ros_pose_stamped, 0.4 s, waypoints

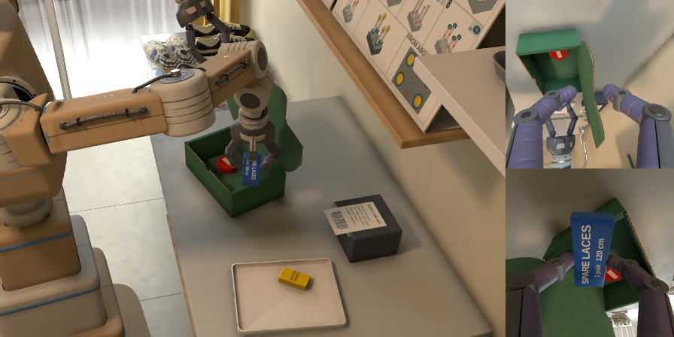R 495 -191 974, 8 19 -98, -92 40 0, 34, tips 0 -25 146, 0 26 146. L 506 83 1094, 31 -45 -84, 94 26 20, 30, tips 0 24 146, 0 -23 147. Base. Camera 93 -1188 1873, 29 71 -65, 93 -36 2
right_pose: {position: {x: 0.4951, y: -0.1914, z: 0.9745}, orientation: {x: -0.544, y: 0.832, z: 0.058, w: 0.085}}
right_gripper: {position: 0.0344}
right_thumb: {thumb_x: 0.0000, thumb_y: -0.0251, thumb_z: 0.1459}
right_index: {index_x: 0.0000, index_y: 0.0260, index_z: 0.1464}
left_pose: {position: {x: 0.5055, y: 0.0827, z: 1.0938}, orientation: {x: 0.602, y: 0.747, z: -0.082, w: 0.271}}
left_gripper: {position: 0.0300}
left_thumb: {thumb_x: 0.0000, thumb_y: 0.0236, thumb_z: 0.1462}
left_index: {index_x: 0.0000, index_y: -0.0230, index_z: 0.1465}
base: {forward: 0.0000, left: 0.0000, turn_left: 0.000}

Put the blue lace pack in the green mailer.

right_pose: {position: {x: 0.5061, y: -0.1302, z: 0.9613}, orientation: {x: -0.522, y: 0.846, z: 0.058, w: 0.091}}
right_gripper: {position: 0.0195}
right_thumb: {thumb_x: 0.0000, thumb_y: -0.0148, thumb_z: 0.1430}
right_index: {index_x: 0.0000, index_y: 0.0109, index_z: 0.1424}
left_pose: {position: {x: 0.5055, y: 0.0832, z: 1.0939}, orientation: {x: 0.602, y: 0.747, z: -0.082, w: 0.271}}
left_thumb: {thumb_x: 0.0000, thumb_y: 0.0232, thumb_z: 0.1464}
left_index: {index_x: 0.0000, index_y: -0.0228, index_z: 0.1471}
